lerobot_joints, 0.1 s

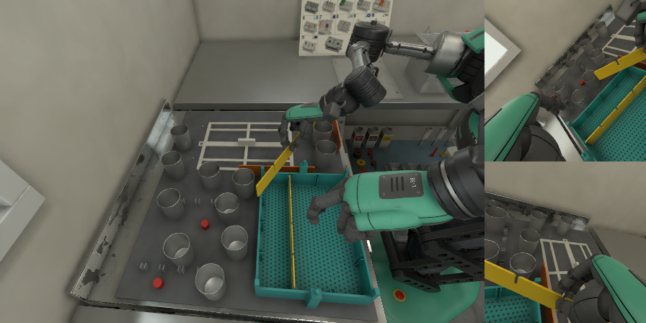R joints 107 21 -83 100 53 -101 109, 572 -5 162, 17 14 -97, 83 -55 7, 0, tips 15 42 124, 24 54 125, 6 54 125, -10 43 55, -22 42 51. L joints 129 74 -84 112 94 -83 26, 496 272 276, 0 0 -100, -97 25 0, 96, tips 15 12 123, 23 -106 124, 6 -106 125, -10 -40 66, -21 -39 60. Torso joints 175. Base. Camera 627 462 624, 11 -66 -74, -99 -8 -7
{"right_j1.pos": 106.9, "right_j2.pos": 21.3, "right_j3.pos": -82.5, "right_j4.pos": 99.7, "right_j5.pos": 52.8, "right_j6.pos": -101.4, "right_j7.pos": 108.7, "right_grip.pos": 0, "right_thumb_x.pos": 14.8, "right_thumb_y.pos": 41.5, "right_thumb_z.pos": 124.1, "right_index_x.pos": 24.1, "right_index_y.pos": 54.1, "right_index_z.pos": 125.4, "right_middle_x.pos": 6.3, "right_middle_y.pos": 54.5, "right_middle_z.pos": 124.7, "right_ring_x.pos": -10.0, "right_ring_y.pos": 43.1, "right_ring_z.pos": 55.5, "right_little_x.pos": -21.9, "right_little_y.pos": 41.5, "right_little_z.pos": 50.5, "left_j1.pos": 129.2, "left_j2.pos": 73.6, "left_j3.pos": -84.1, "left_j4.pos": 111.8, "left_j5.pos": 93.7, "left_j6.pos": -82.8, "left_j7.pos": 25.8, "left_grip.pos": 100, "left_thumb_x.pos": 15.1, "left_thumb_y.pos": 12.3, "left_thumb_z.pos": 123.0, "left_index_x.pos": 23.2, "left_index_y.pos": -105.6, "left_index_z.pos": 124.3, "left_middle_x.pos": 5.9, "left_middle_y.pos": -106.2, "left_middle_z.pos": 125.3, "left_ring_x.pos": -9.7, "left_ring_y.pos": -39.8, "left_ring_z.pos": 66.3, "left_little_x.pos": -21.1, "left_little_y.pos": -39.0, "left_little_z.pos": 60.0, "t1.pos": 175.0, "forward.pos": 0.0, "left.pos": 0.0, "turn_left.pos": 0.0}

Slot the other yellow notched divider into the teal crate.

{"right_j1.pos": 106.8, "right_j2.pos": 17.2, "right_j3.pos": -81.6, "right_j4.pos": 101.5, "right_j5.pos": 52.6, "right_j6.pos": -98.4, "right_j7.pos": 105.6, "right_grip.pos": 0, "right_thumb_x.pos": 16.2, "right_thumb_y.pos": 57.0, "right_thumb_z.pos": 117.9, "right_index_x.pos": 22.0, "right_index_y.pos": 45.7, "right_index_z.pos": 122.1, "right_middle_x.pos": 6.1, "right_middle_y.pos": 47.1, "right_middle_z.pos": 120.8, "right_ring_x.pos": -10.4, "right_ring_y.pos": 42.5, "right_ring_z.pos": 55.7, "right_little_x.pos": -21.2, "right_little_y.pos": 40.7, "right_little_z.pos": 51.1, "left_j1.pos": 128.2, "left_j2.pos": 73.9, "left_j3.pos": -84.4, "left_j4.pos": 111.8, "left_j5.pos": 94.1, "left_j6.pos": -81.0, "left_j7.pos": 24.0, "left_grip.pos": 100, "left_thumb_x.pos": 15.1, "left_thumb_y.pos": 12.0, "left_thumb_z.pos": 123.1, "left_index_x.pos": 22.6, "left_index_y.pos": -105.7, "left_index_z.pos": 124.2, "left_middle_x.pos": 5.5, "left_middle_y.pos": -106.2, "left_middle_z.pos": 125.3, "left_ring_x.pos": -9.8, "left_ring_y.pos": -39.7, "left_ring_z.pos": 66.1, "left_little_x.pos": -20.5, "left_little_y.pos": -38.3, "left_little_z.pos": 60.5, "t1.pos": 176.1, "forward.pos": 0.0, "left.pos": 0.1, "turn_left.pos": 0.0}
